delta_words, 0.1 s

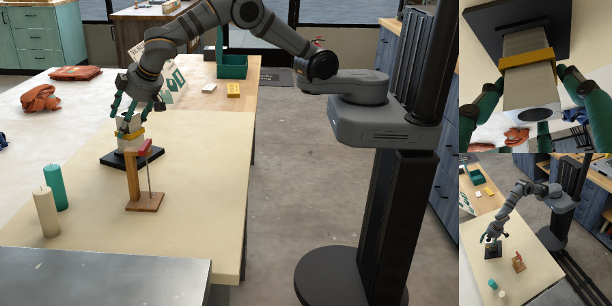R -315 454 1092, -47 84 26, -4 27 -96, 77. Base. Camera 566, 0 45 89, 100 0 0

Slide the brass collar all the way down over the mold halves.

R down 5 tipaway 0 close 8 B500500500
